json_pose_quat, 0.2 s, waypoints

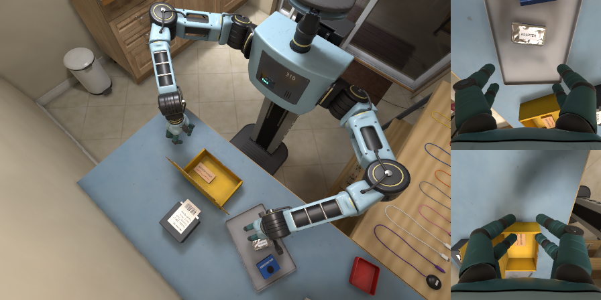R 469 -187 174, 0 0 -100, -100 0 0, 30, tips 19 -23 131, 19 23 131, -19 24 131, -19 -23 131. L 527 289 113, 0 -1 -100, 90 -43 0, 96, tips 19 56 131, 19 -56 131, -19 -56 131, -19 56 131. Base. Camera 658 185 963, -30 -23 -93, -66 75 3
{"right": {"position": [0.469, -0.187, 0.174], "rotation": [0.001, -0.708, 0.706, -0.001], "gripper": 0.030, "thumb": [0.019, -0.023, 0.131], "index": [0.019, 0.023, 0.131], "middle": [-0.019, 0.024, 0.131], "ring": [-0.019, -0.023, 0.131]}, "left": {"position": [0.527, 0.289, 0.113], "rotation": [0.003, 0.846, 0.534, -0.003], "gripper": 0.096, "thumb": [0.019, 0.056, 0.131], "index": [0.019, -0.056, 0.131], "middle": [-0.019, -0.056, 0.131], "ring": [-0.019, 0.056, 0.131]}, "base": [0.000, 0.000, 0.000]}

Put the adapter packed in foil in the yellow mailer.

{"right": {"thumb": [0.019, -0.024, 0.131], "ring": [-0.019, -0.024, 0.131]}, "left": {"position": [0.555, 0.335, 0.104], "rotation": [0.001, 0.864, 0.504, 0.000], "thumb": [0.019, 0.057, 0.131]}}
